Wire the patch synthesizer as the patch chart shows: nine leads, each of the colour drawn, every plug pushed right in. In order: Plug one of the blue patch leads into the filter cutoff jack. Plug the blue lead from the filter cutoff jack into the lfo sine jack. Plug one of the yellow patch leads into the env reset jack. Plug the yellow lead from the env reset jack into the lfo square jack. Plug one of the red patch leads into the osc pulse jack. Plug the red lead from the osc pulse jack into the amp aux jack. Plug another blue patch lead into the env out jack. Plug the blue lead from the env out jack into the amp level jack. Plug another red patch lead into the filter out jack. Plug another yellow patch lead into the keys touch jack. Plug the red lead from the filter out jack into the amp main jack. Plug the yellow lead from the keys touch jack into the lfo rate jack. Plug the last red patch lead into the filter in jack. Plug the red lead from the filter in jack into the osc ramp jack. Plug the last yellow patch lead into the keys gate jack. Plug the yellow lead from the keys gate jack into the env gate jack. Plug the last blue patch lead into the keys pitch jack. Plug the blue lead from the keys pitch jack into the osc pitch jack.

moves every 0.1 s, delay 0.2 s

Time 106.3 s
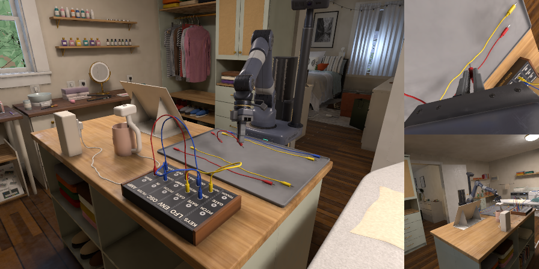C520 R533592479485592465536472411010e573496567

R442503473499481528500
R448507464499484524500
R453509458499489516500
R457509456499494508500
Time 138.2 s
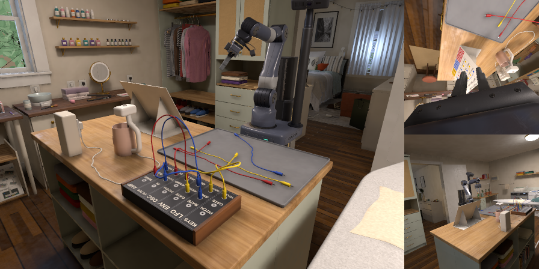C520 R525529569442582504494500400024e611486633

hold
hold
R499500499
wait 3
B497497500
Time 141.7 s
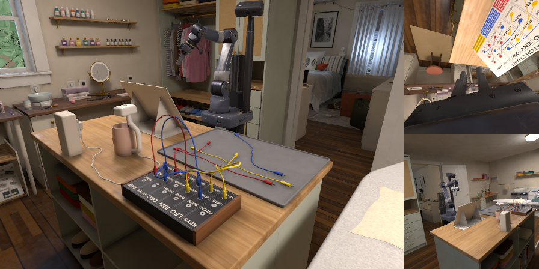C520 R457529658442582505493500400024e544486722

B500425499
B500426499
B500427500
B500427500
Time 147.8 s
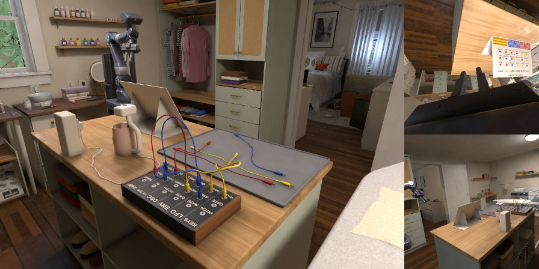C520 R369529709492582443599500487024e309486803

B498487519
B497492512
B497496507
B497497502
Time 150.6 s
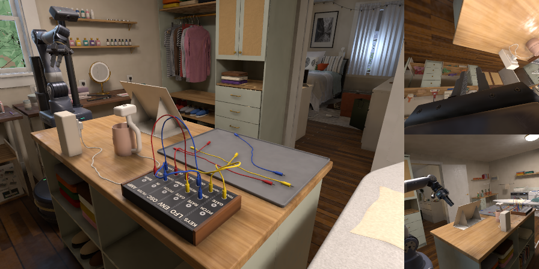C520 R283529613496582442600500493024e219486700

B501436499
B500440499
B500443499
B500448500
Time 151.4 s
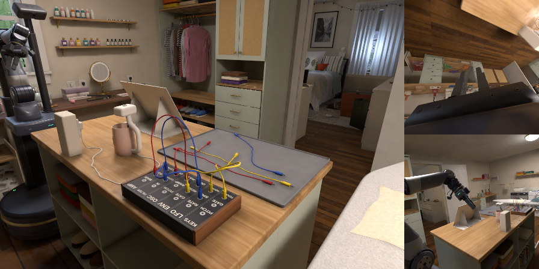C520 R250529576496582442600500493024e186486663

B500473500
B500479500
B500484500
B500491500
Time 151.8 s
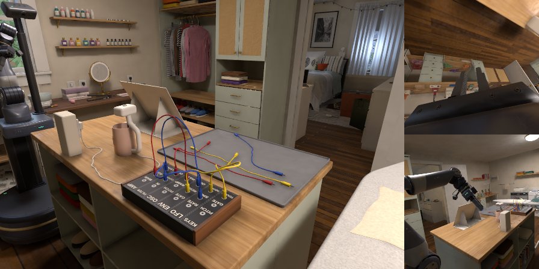C520 R241529567496582442600500493024e178486654

B500496500
B500497503
B500494510
B500489518
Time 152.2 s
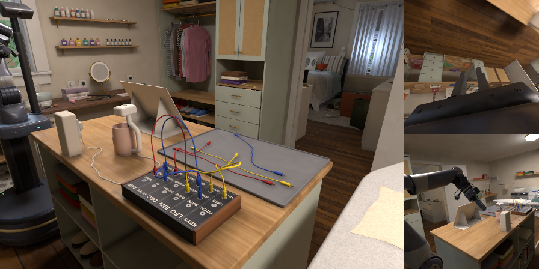C520 R240529565496582442600500493024e176486652

B500484524
B501480531
B501476537
B501472544
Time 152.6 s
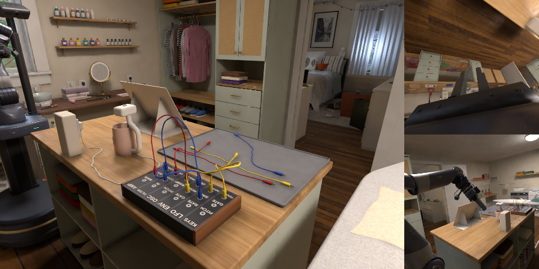C520 R241529565500582442600500500024e171486646

B501469550
B502465555
B502461560
B502458565
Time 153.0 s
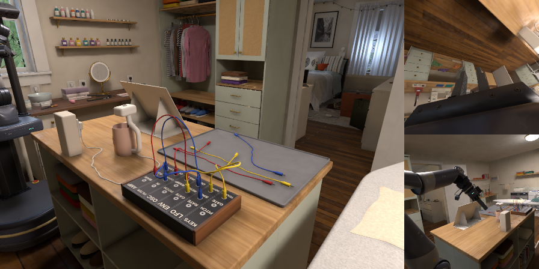C520 R244529563508582443599500515024e163486634

B503456569
B503453573
B503451576
B504449579
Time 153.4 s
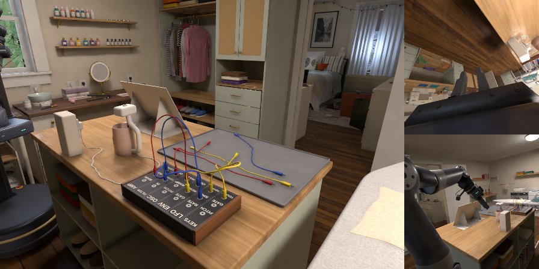C520 R249529561520582446594500535024e155486614

B504448581
B504447582
B504446584
B504446585
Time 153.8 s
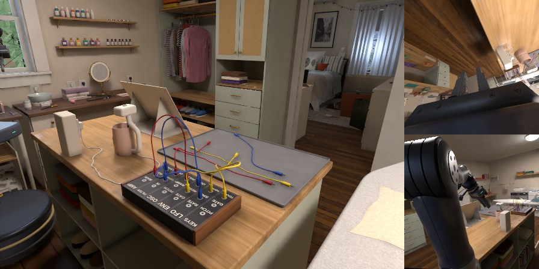C520 R254529561533582452582500557024e150486589

B504446585
B504447583
B504448582
B504449580
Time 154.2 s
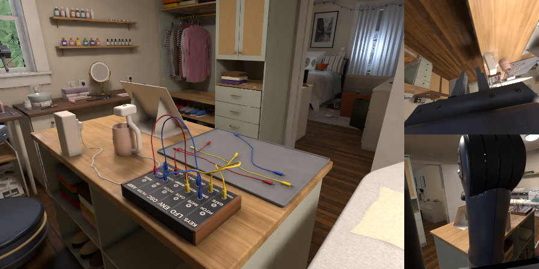C520 R260529561544582462565500576024e153486562

B504450578
B504452575
B503453572
B502456568
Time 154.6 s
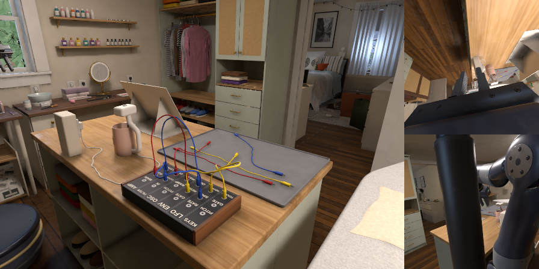C520 R265529564551582473546500589024e161486539

B502460563
B502463558
B502467552
B502470547
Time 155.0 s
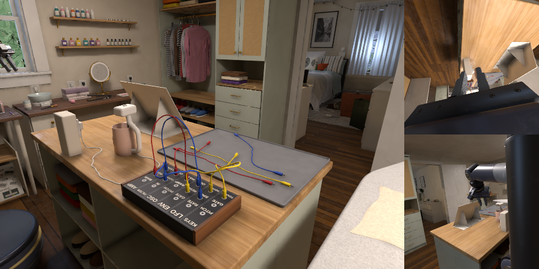C520 R269529566556582484528500596024e171486522

B501473541
B500478534
B500483528
B501487522
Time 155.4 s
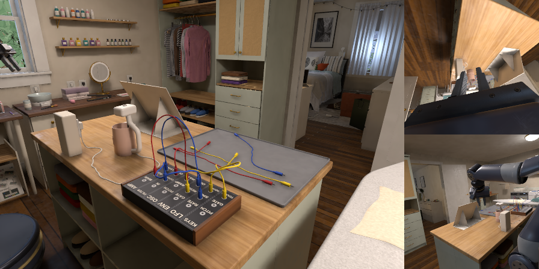C520 R272529568557582491515500599024e179486512

B500491514
B500495507
hold
hold
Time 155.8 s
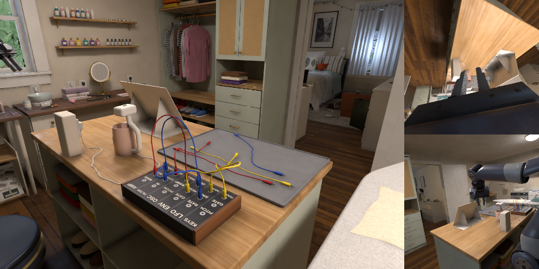C520 R272529569557582494511500599024e183486509

hold
hold
hold
B500497500
B501493500
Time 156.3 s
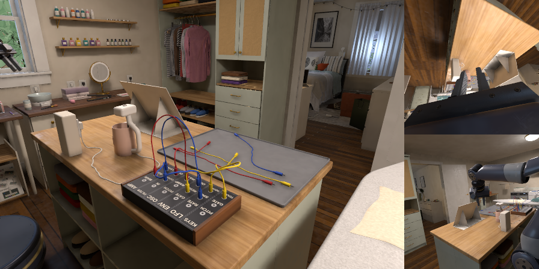C520 R272529569557582494511500599024e183486509

B501489500
B501485500
B501480501
B502476501
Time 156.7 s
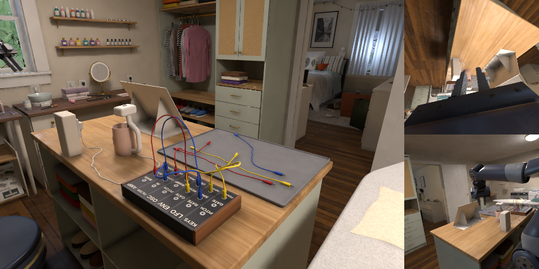C520 R275529567558582494511500599024e186486506

B503472500
B503468500
B503463501
B503459501
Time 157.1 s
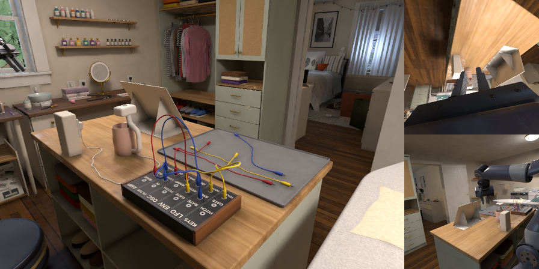C520 R285529559558582494510500599024e196486498

B504456501
B504453501
B504449501
B505445501
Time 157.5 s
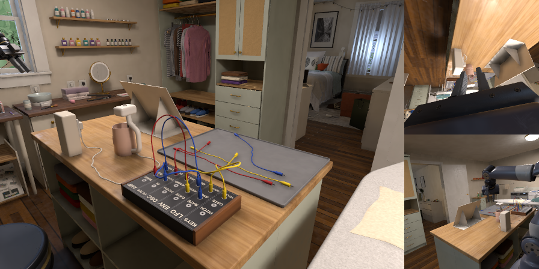C520 R299529547558582494510500599024e210486486

B505442501
B505440501
B505438501
B506435501
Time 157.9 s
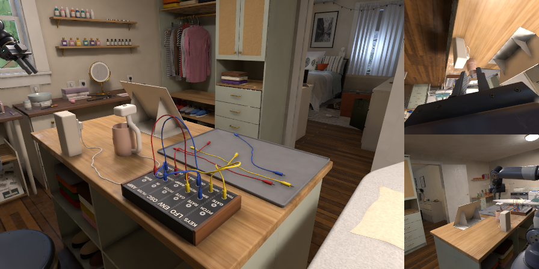C520 R318529532558582494510500600024e230486470

B506433501
B506431501
B506430501
B506429501
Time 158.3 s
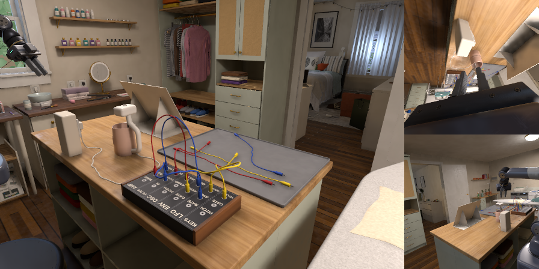C520 R341529514558582494509500600024e253486452

B506426502
B506426502
B506425501
B506425501
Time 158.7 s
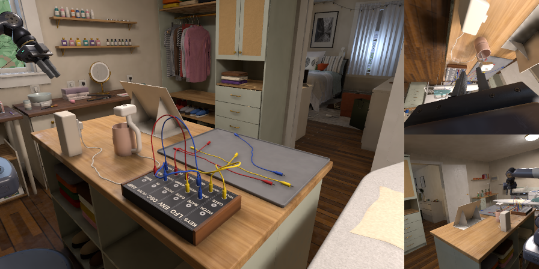C520 R366529494558582495509500600024e277486432

B507425501
B507424501
B506425502
B506425502
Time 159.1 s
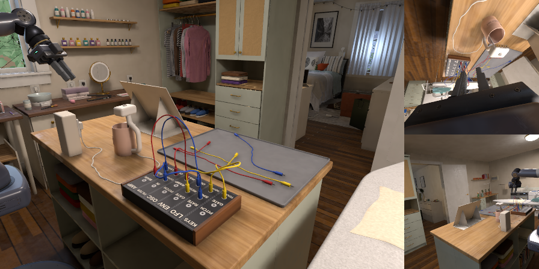C520 R391529474558582495509500600024e303486412

B506427501
B506427501
B506430501
B506431501
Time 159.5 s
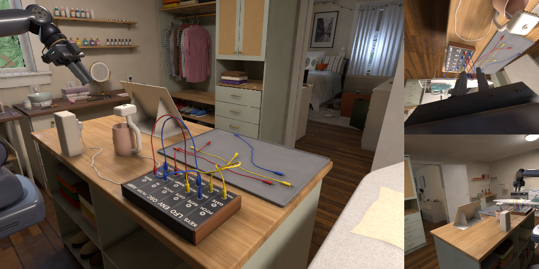C520 R416529454558582495508500600024e328486392

B506433501
B506435501
B505437501
B505440501
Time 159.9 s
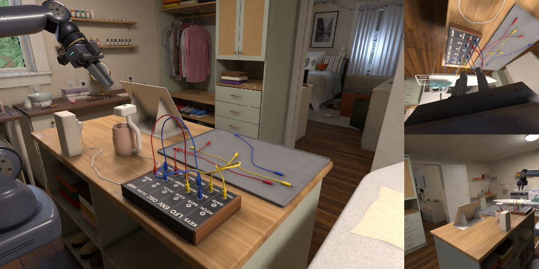C520 R439529436558582495508500600024e352486374

B505444501
B505447501
B504449501
B504453501
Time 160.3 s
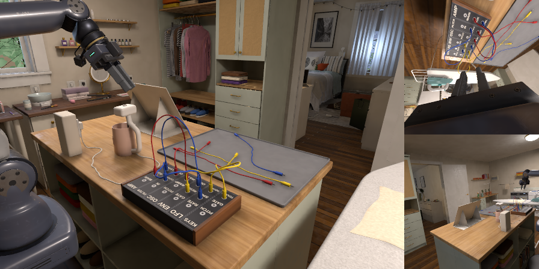C520 R459529421558582495508500600024e372486358

B504457501
B503460501
B503463501
B503467501
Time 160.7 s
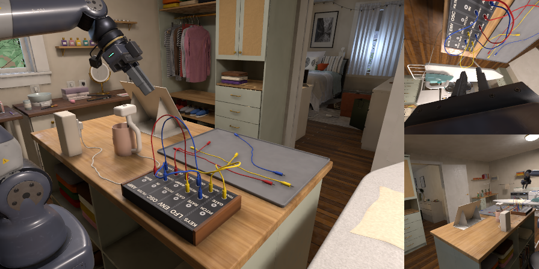C520 R474529410558582496507500600024e387486346

B502472500
B502477500
B502481500
B501485500
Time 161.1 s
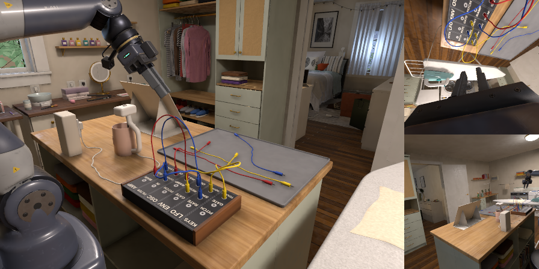C520 R484529402558582496507500600024e397486338

B501489500
B501493501
hold
hold
